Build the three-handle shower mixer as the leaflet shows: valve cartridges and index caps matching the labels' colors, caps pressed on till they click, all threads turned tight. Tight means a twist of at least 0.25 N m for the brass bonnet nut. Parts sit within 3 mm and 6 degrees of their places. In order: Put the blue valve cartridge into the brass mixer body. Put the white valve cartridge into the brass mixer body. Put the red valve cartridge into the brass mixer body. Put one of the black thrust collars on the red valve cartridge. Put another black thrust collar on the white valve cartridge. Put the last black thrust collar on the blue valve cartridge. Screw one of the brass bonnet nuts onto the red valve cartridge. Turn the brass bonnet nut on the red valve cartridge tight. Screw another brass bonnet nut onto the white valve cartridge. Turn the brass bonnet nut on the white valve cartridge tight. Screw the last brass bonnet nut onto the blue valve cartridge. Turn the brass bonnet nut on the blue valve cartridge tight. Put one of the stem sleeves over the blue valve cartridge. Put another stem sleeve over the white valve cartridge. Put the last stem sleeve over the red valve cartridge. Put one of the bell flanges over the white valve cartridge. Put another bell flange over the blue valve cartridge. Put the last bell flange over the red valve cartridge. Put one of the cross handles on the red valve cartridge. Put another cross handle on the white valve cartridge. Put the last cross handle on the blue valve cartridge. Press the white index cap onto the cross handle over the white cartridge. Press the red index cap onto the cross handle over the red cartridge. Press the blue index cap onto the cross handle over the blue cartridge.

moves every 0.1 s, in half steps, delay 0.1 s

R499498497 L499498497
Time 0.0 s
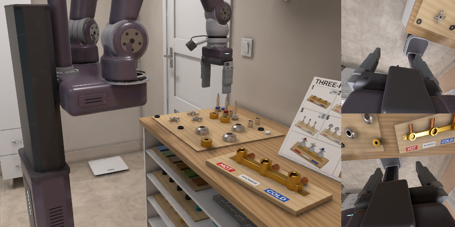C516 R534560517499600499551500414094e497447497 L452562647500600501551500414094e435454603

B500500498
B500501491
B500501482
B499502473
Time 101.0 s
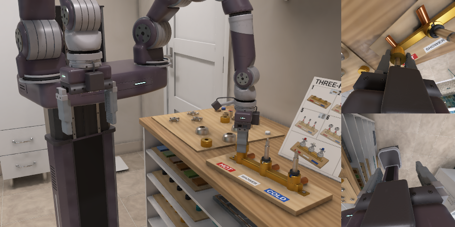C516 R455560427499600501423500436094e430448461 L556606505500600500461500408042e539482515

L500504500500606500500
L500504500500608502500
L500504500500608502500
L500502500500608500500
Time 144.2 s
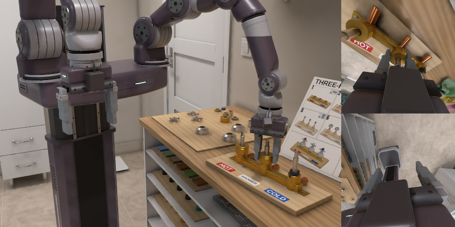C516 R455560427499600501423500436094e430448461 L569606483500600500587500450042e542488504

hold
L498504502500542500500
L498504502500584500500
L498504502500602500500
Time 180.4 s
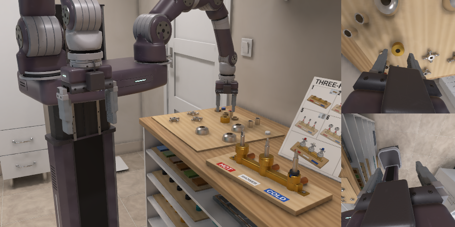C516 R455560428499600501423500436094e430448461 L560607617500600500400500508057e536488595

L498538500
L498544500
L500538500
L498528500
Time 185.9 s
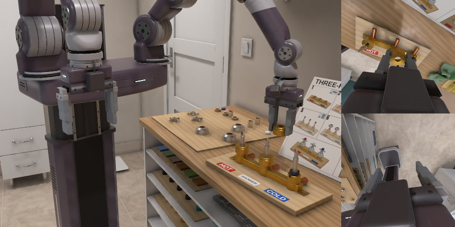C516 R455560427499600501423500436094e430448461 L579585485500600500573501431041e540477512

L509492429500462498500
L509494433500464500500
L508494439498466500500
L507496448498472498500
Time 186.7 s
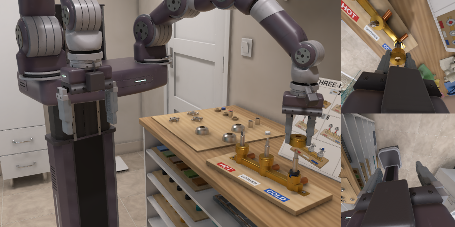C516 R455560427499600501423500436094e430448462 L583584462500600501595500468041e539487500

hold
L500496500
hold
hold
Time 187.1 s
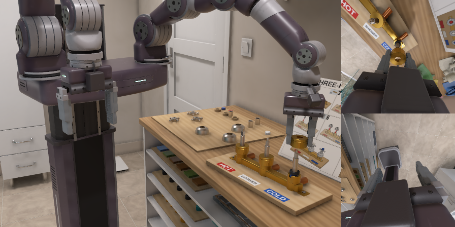C516 R455560427499600501423500436094e430448462 L583584461500600500595500469041e539489499

hold
hold
L498498504
hold
L498496504
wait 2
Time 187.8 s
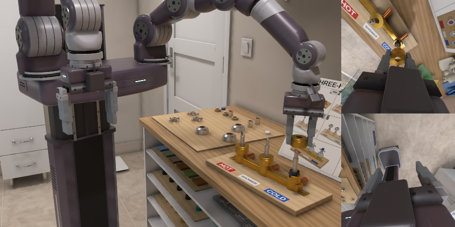C516 R455560427499600501423500436094e430448462 L583584461500600500595500469041e539488499

hold
L496504500
L494514499
L494526501
L496534502
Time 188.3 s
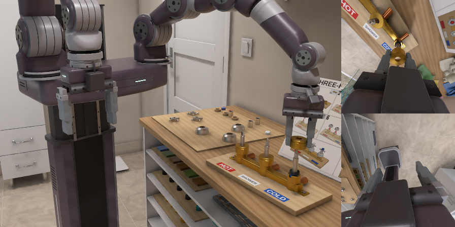C516 R455560427499600501423500436094e430448462 L582586461500600501595501469041e540489499

L498538502
L498536502
L498530502498500498500
L498524502
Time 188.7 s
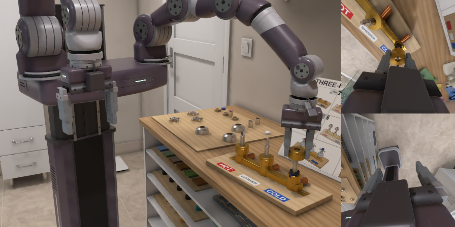C516 R455560427499600501423500436094e430448462 L582594461500600501595501469041e541495498

L498518502
L498514502
L498518502
L498524502
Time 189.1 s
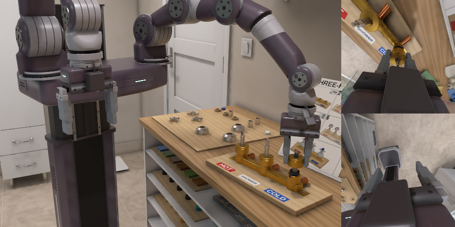C516 R455560427499600501423500436094e430448462 L582599461500600500595500469041e541498497

L498522500
L498518500
L500514500
L498512502
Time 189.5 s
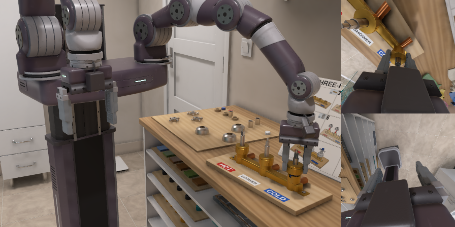C516 R455560427499600501423500436094e430448462 L582604461500600500595500469041e542502497

L498508502
hold
hold
hold
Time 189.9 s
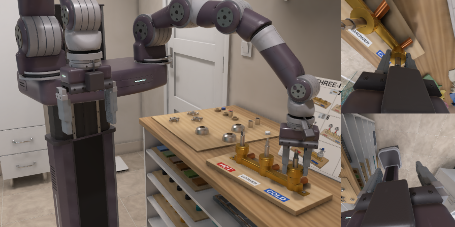C516 R455560427499600501423500436094e430448461 L582606461500600500595500469041e542504497

L498502502500546500500
L498502502500590500500
L500502502500608502500
L500502502500610502500
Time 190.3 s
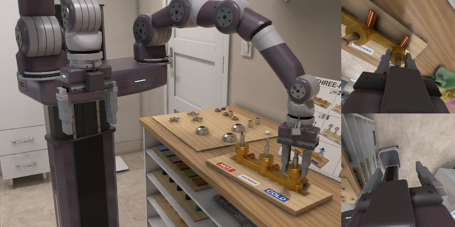C516 R455560427499600501423500436094e430448461 L582606461501600500575499434041e542504497

L500502502500612502500
L500502502500610500500
L500502500500610500500
L500502500502612502500
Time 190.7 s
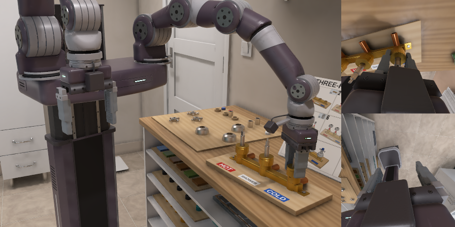C516 R455560427499600501423500436094e430448461 L582606461501600499503499400041e542504497

L500502500502610500500
L500502500500610500500
L498502500500610500500
L498502500500610500500
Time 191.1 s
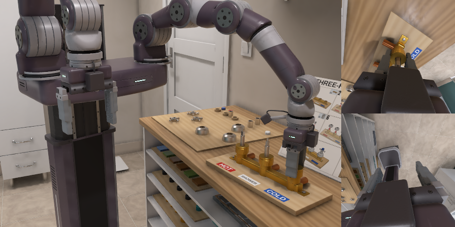C516 R455560427499600501423500436094e430448461 L582606461500600500429500429041e542504497

L498502500500610500500
L498502500500612500500
L498502500500610500500
L498502500500610500500
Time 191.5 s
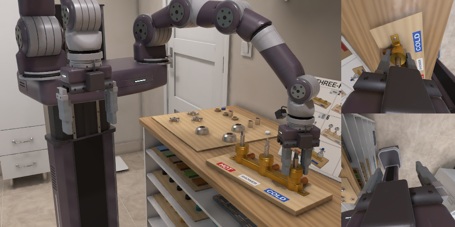C516 R455560427499600501423500436094e430448461 L582606461500600500400500502041e542504497

L496502500500612500500
L496502500500612500500
L496502500502610500500
L496502500502610500500
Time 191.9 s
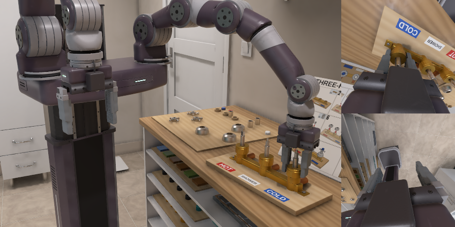C516 R455560427499600501423500436094e430448461 L582606461501600500433501574041e542504497

L496502500502610502500
L496502502502610502500
L496502502502612502500
L496502502502604500500
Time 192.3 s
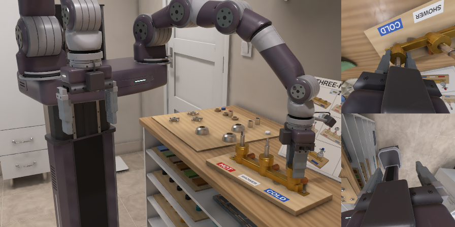C516 R455560427499600501423500436094e430448461 L582606461501600499508501600041e542504497

L496502502502564500500
L496502502502524500500
hold
hold
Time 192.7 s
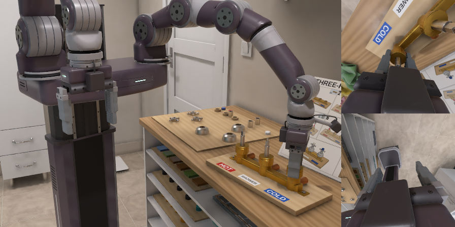C516 R455560427499600501423500436094e430448461 L582606461501600499546500589041e542504497

L496504502502500500512
hold
hold
hold
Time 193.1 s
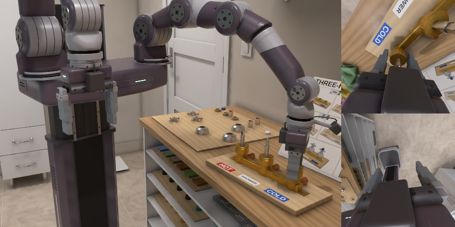C516 R455560427499600501423500436094e430448461 L582607461500600500546500589053e542505497

L498496502500492500500
L498496502500454500500
L498498502500412500500
L500498502500394498500
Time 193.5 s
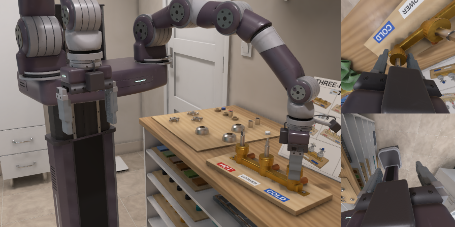C516 R455560427499600501423500436094e430448462 L582606461500600500524500597053e542505497

L500498502500390498500
L498498500500388500500
L498498502500388500500
L498498502500388498500
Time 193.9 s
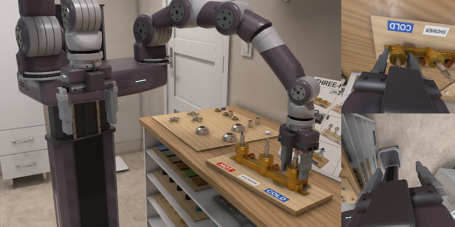C516 R455560427499600501423500436094e430448462 L582606461500600500445500584053e542505497

L498498502500388498500
L498498502500390500500
L498496502500390500500
L498498500500390500500
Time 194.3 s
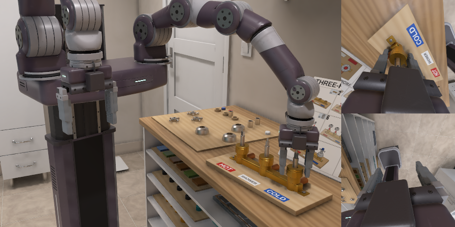C516 R455560427499600501423500436094e430448462 L582606461500600500401500516053e542504497

L498498500500388500500
L498498502500388500500
L498496502500390498500
L498498502500390498500
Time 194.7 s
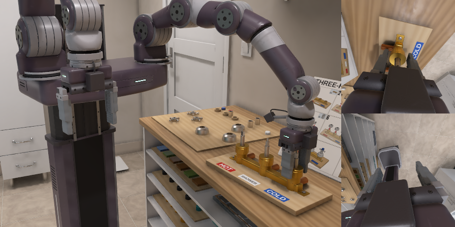C516 R455560427499600501423500436094e430448462 L582606461500600500421500438053e542505497

L498498502500388500500
L500498502500388500500
L500498500500390500500
L498498500500388498500
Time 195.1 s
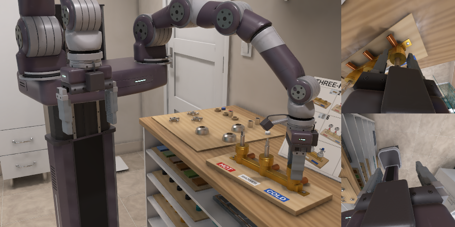C516 R455560427499600501423500436094e430448462 L582606461500600500492500400053e542505497

L498498502500390498500
L498496502498390498500
L498496502498390500500
L498498502500390500500
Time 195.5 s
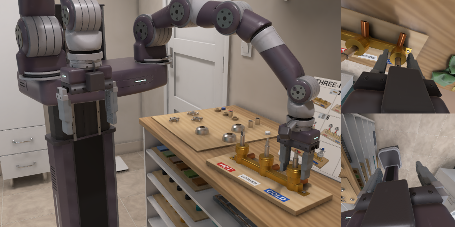C516 R455560427499600501423500436094e430448462 L582606461500600500568500427053e542505497

L500498502500388500500
L500498500500390498500
L498498500500388498500
L498498500500388498500
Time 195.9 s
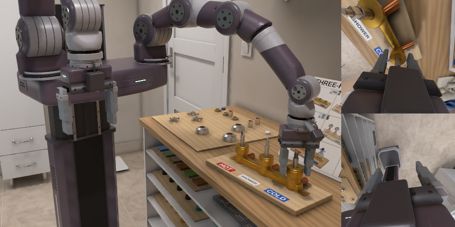C516 R455560427499600501423500436094e430448462 L582606461500600500600500500053e542505497

L498496502500396498500
L498498502500436500500
L498498502500476500500
hold
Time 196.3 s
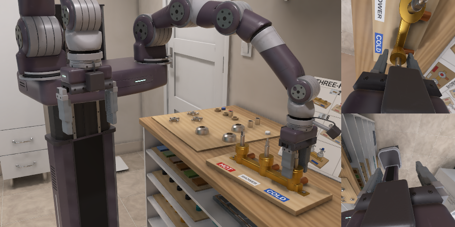C516 R455560427499600501423500436094e430448462 L582606461500600500582500557053e542505497

L498498500500502500460
L498498500500502500460
L498498502500500500460
hold
L498498502500508500500
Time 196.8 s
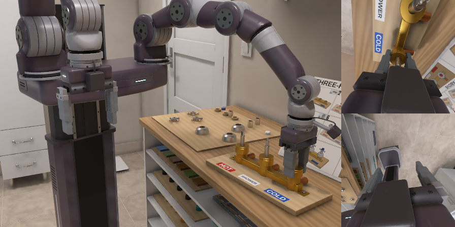C516 R455560427499600501423500436094e430448462 L582606461500600500582500557041e542505497

L498498502500544500500
L498498502500584500500
L498498502500604500500
L498498502500608502500
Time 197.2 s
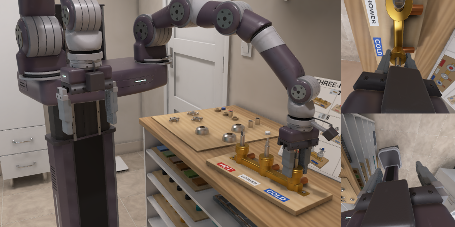C516 R455560427499600501423500436094e430448462 L582606461500600500596500529041e542505497

L498498502500608502500
L498498502500608502500
L498498502500608502500
L498498502500608502500
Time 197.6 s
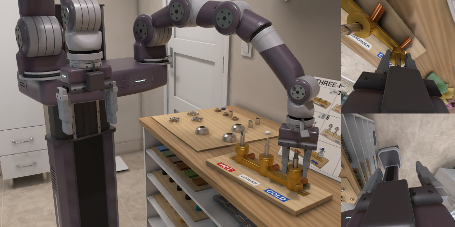C516 R455560427499600501423500436094e430448462 L582606461501600500587499451041e542504497

L498498502500608502500
L498498502502608502500
L498498502502608502500
L498498502502608500500
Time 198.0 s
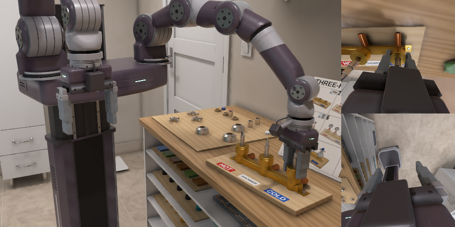C516 R455560427499600501423500436094e430448462 L582606461501600500525499403041e542504497

L498498502500608500500
L498498500500606500500
L498498500502608500500
L498498500500608500500
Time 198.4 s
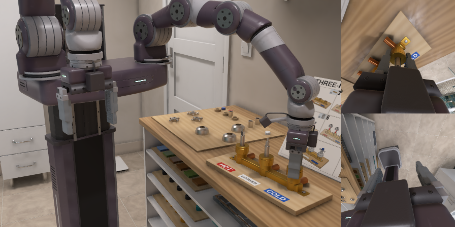C516 R455560427499600501423500436094e430448462 L582606461500600500448500415041e542505497

L498498500500608500500
L498498500500610500500
L498498500500608500500
Re500502498 L498498500500608500500e504498496
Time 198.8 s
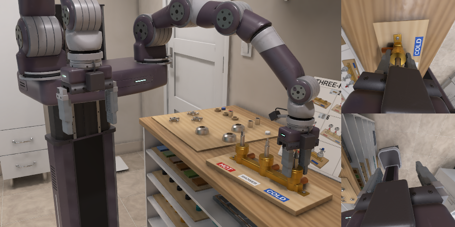C516 R455560427499600501423500436094e430448461 L582606461500600500402500479041e542505497

L498498500500608502500
L498498500500608502500
L498498500500608502500
L498498500500608502500
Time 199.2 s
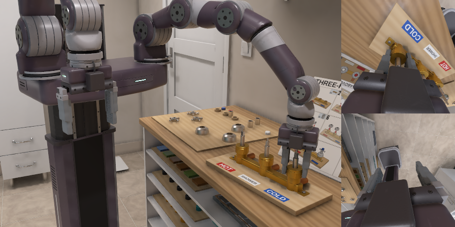C516 R455560427499600501423500436094e430448462 L582606461500600500417501556041e542504497

L498498502500608500500
L498498502500600500500
L498498500502564500500
hold
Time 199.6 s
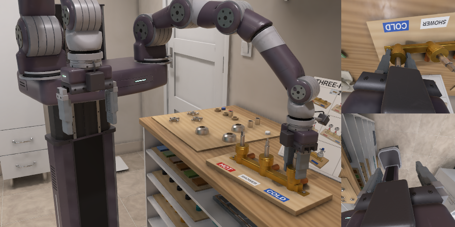C516 R455560427499600501423500436094e430448462 L582606461500600500480500598041e542504497

hold
L498498500500500500500
hold
hold
L498498502500498500512
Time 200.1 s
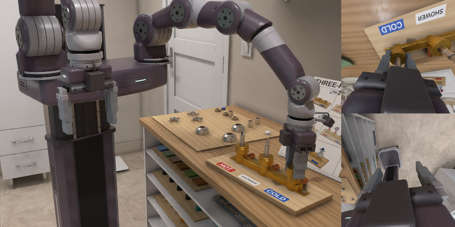C516 R455560427499600501423500436094e430448462 L582606461500600500491500600041e542504497

hold
hold
hold
L498498502500492500500
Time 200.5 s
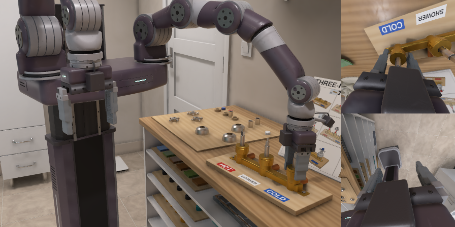C516 R455560427499600501423500436094e430448462 L582606461500600500490500600053e542504497

L498498502500456500500
L498498502500416500500
L498498500500396500500
L498498500502392498500
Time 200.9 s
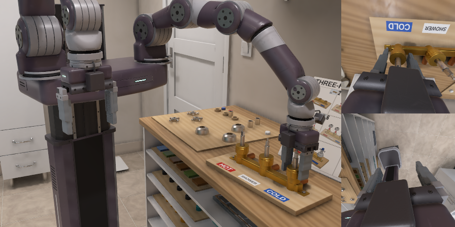C516 R455560427499600501423500436094e429448462 L582606461500600500451500587053e542504497

L498498502502392498500
L498498502500392500500
L498498502498392500500
L500498502500394500500
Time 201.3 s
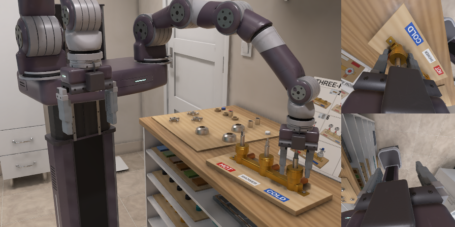C516 R455560427499600501423500436094e430448462 L582606461500600500403500525053e542504496

L500496502500392500500
L498498502500392498500
L498498502500392498500
L498498500500392500500
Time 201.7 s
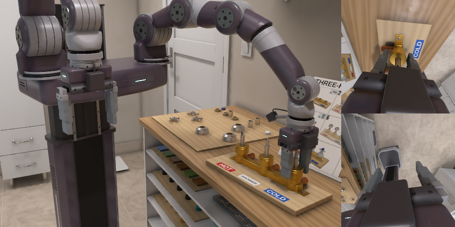C516 R455560427499600501423500436094e429448462 L582607461501600500415500448053e542504497

L498496500500392500500
L498498502500392500500
L498498502500392500500
L498498502500392498500
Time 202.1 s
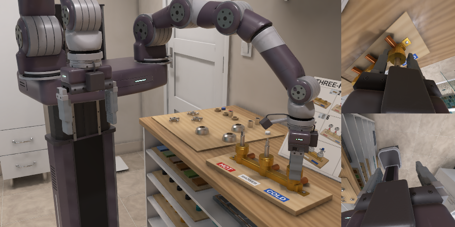C516 R455560427499600501423500436094e429448462 L582606461500600500479500402053e542504497

L498498500500392498500
L498498500500392500500
L500498502500392500500
L500498502500392498500
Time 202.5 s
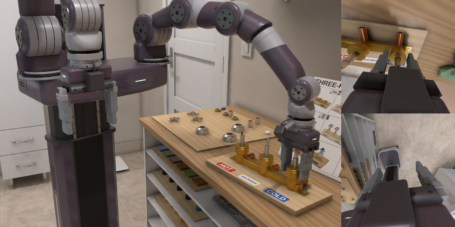C516 R455560427499600501423500436094e429448462 L582606461500600500547500412053e542505496

L498498502500392498500
L498498502500394498500
L498498502500392498500
L498498500500392498500
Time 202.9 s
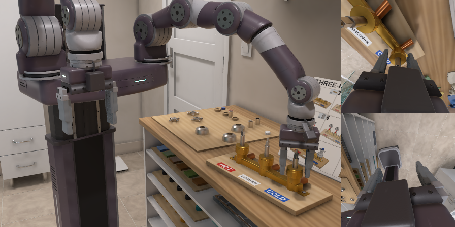C516 R455560427499600501423500436094e429448462 L582606461500600500598500483053e542505497

L498496500500394498500
L498498502498400498500
L498498502498438500500
L500498502500478500500
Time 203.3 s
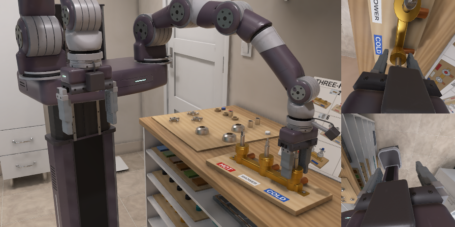C516 R455560427499600501423500436094e429448462 L582607461500600500584500554053e542505497

hold
L498498500500500500460
L498496500500500500460
L498498502500500500460
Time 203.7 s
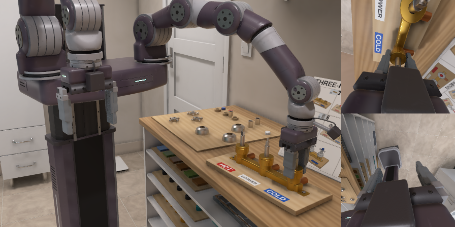C516 R455560427499600501423500436094e429448462 L582606461500600500582500557042e542505497

L498498502500500500490
L498498502500508500490
L498498502500546500490
L498498502500584500500
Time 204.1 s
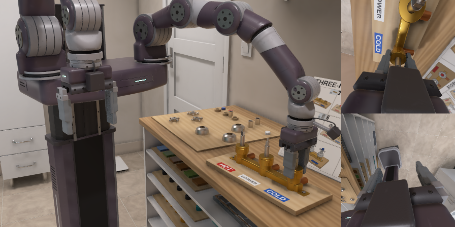C516 R455560427499600501423500436094e429448462 L582606461500600500585500552041e542505497

L498498502500604500500
L498498502500608500500
L498498502500608502500
L498498502500608502500
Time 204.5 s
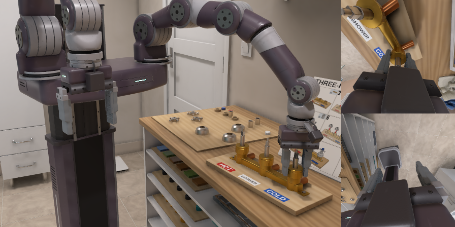C516 R455560427499600501423500436094e429448462 L582607461501600500598499479041e542505497

L498498502500608502500
L498498502500608502500
L498498502500608502500
L498498502502608502500
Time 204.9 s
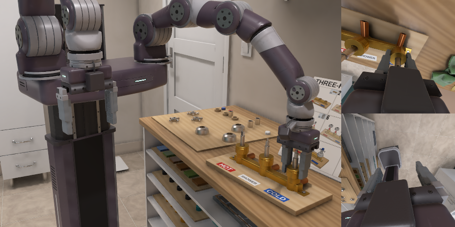C516 R455560427499600501423500436094e430448462 L582607461501600500553499415041e542504497

L498498502502608502500
L498498502502608502500
L498498502502610502500
L500498500502610502500
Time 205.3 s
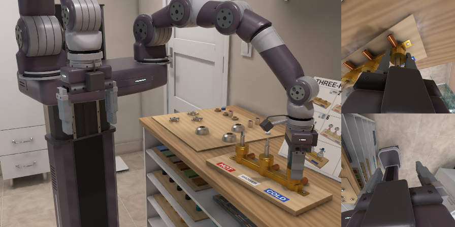C516 R455560427499600501423500436094e430448462 L582607461501600499476499403041e542504497

L498498500502608500500
L498498500500608500500
L498498500500608500500
L498498500500608500500
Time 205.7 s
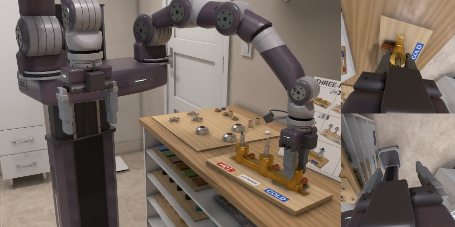C516 R455560427499600501423500436094e430448462 L582607461500600500413500451041e542505497

L498498500500608500500
L498498500500608500500
L498498500500608500500
L498498500500610500500
